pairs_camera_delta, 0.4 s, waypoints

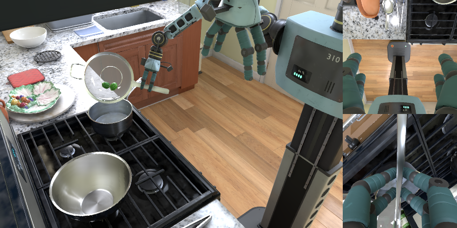R -114 -120 1272, -29 93 20, 4 23 -97, 1, tips 19 -8 129, 19 9 131, -19 6 130, -19 -10 131. L 129 -117 601, 0 80 61, -56 -50 66, 112, tips 19 66 131, 19 -66 131, -19 -66 131, -19 66 131. Camera 874, 0 -80 -61

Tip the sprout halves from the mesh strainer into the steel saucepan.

R: position x=+0 y=+8 z=+2 rotation rx=+19.7 ry=-1.7 rz=+2.3 grip=-1 thumb thumb_x=+0 thumb_y=+23 thumb_z=-13 index index_x=+0 index_y=-40 index_z=-33 middle middle_x=+0 middle_y=-34 middle_z=-26 ring ring_x=+0 ring_y=+42 ring_z=-37 | L: position x=+0 y=+0 z=+0 rotation rx=+0.0 ry=+0.0 rz=+0.0
